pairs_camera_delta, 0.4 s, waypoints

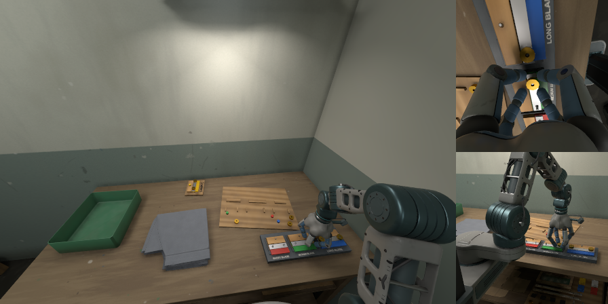R 386 406 706, 0 85 52, -73 35 -58, 34, tips 0 -27 158, 26 0 158, 0 27 157, -27 0 157. Base. Camera 772, 0 -85 -52

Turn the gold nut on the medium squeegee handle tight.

position x=+0 y=+0 z=+0 rotation rx=+0.0 ry=-9.8 rz=-6.0 grip=-1 thumb thumb_x=+0 thumb_y=+0 thumb_z=+0 index index_x=+0 index_y=+0 index_z=+0 middle middle_x=+0 middle_y=+0 middle_z=+0 ring ring_x=+0 ring_y=+0 ring_z=+0 | base forward=+0 left=+0 turn_left=+0.0
